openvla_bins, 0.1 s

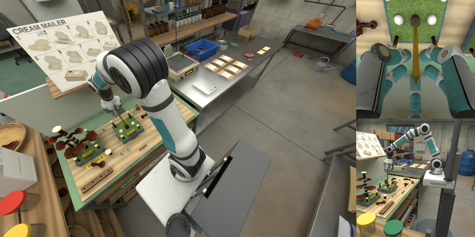R -396 -45 768, -14 46 88, -97 -23 -3, 31, tips 0 -24 146, 21 -7 146, 14 19 146, -14 18 146, -22 -7 146. Base. Camera 856, 0 -58 -81

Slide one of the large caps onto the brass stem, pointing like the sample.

128 128 128 128 128 128 70 128 128 128 128 128 128 128 128 128 128 128 128 128 128 128 128 128 128
